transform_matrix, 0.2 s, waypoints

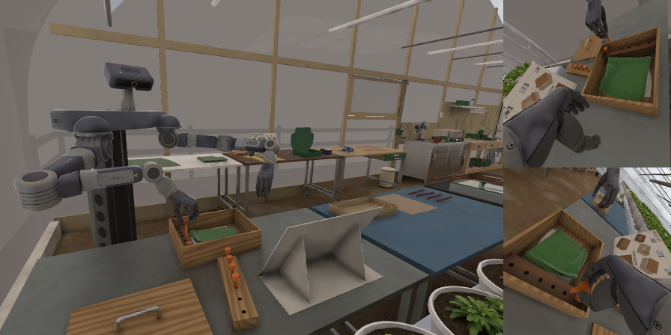R 437 -126 162, 0 0 -100, 67 74 0, 13, tips 15 32 124, 24 62 125, 5 58 126, -10 43 56, -22 42 51. L 614 230 199, -1 0 -100, -9 100 0, 58, tips 15 -10 124, 21 -83 125, 4 -84 125, -13 -84 122, -28 -85 109. Base. Camera 1006 -855 589, -37 90 -23, 92 39 3
right matrix: -0.743 0.669 0.003 0.437 0.669 0.743 -0.004 -0.126 -0.005 -0.001 -1.000 0.162; gripper: 0.013; thumb: 0.015 0.032 0.124; index: 0.024 0.062 0.125; middle: 0.005 0.058 0.126; ring: -0.010 0.043 0.056; little: -0.022 0.042 0.051
left matrix: -0.996 -0.093 -0.008 0.614 -0.093 0.996 0.000 0.230 0.008 0.000 -1.000 0.199; gripper: 0.058; thumb: 0.015 -0.010 0.124; index: 0.021 -0.083 0.125; middle: 0.004 -0.084 0.125; ring: -0.013 -0.084 0.122; little: -0.028 -0.085 0.109
base: 0.000 0.000 0.000

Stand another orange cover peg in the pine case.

right matrix: -0.747 0.665 -0.001 0.435 0.665 0.747 -0.003 -0.122 -0.002 -0.003 -1.000 0.140; gripper: 0.000; thumb: 0.016 0.045 0.120; index: 0.023 0.055 0.123; middle: 0.005 0.052 0.122; little: -0.021 0.041 0.052
left matrix: -0.996 -0.092 -0.008 0.614 -0.092 0.996 0.000 0.229 0.008 0.001 -1.000 0.199; gripper: 0.059; ring: -0.013 -0.083 0.122
